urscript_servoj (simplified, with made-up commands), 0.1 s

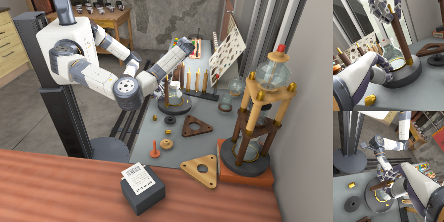R joints 78 39 -65 88 115 -96 -70, 504 -140 198, 0 -1 -100, -53 85 0, 18, tips 15 29 124, 24 61 125, 6 62 125, -10 42 56, -22 42 51. L joints 45 16 -92 113 -29 -92 102, 481 -66 47, 59 -22 -77, -80 -13 -58, 4, tips 15 -38 124, 24 -56 126, 6 -56 125, -10 -40 66, -22 -39 59. Torso joints 637. Base. Camera 425 -1056 710, 7 79 -61, 100 -9 0
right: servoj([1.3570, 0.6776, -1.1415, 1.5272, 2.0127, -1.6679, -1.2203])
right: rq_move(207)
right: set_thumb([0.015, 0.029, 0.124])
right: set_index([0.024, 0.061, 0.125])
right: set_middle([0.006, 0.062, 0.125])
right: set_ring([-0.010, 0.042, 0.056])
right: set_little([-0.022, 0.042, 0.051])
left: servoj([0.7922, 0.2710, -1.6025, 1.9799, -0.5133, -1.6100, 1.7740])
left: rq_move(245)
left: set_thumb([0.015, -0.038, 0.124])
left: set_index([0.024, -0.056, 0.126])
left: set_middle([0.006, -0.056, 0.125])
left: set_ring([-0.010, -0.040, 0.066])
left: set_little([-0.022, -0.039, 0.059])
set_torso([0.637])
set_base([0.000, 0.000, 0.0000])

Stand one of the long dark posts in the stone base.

right: servoj([1.3429, 0.6874, -1.1389, 1.5383, 2.0049, -1.6530, -1.2329])
right: rq_move(245)
right: set_thumb([0.016, 0.041, 0.121])
right: set_index([0.023, 0.055, 0.123])
right: set_middle([0.006, 0.056, 0.123])
right: set_ring([-0.010, 0.043, 0.056])
right: set_little([-0.021, 0.042, 0.051])
left: servoj([0.7873, 0.2714, -1.6071, 1.9754, -0.5091, -1.6081, 1.7756])
left: rq_move(196)
left: set_thumb([0.012, -0.020, 0.127])
left: set_index([0.024, -0.056, 0.125])
left: set_ring([-0.010, -0.040, 0.065])
left: set_little([-0.021, -0.039, 0.060])
set_base([0.000, 0.000, -0.0001])
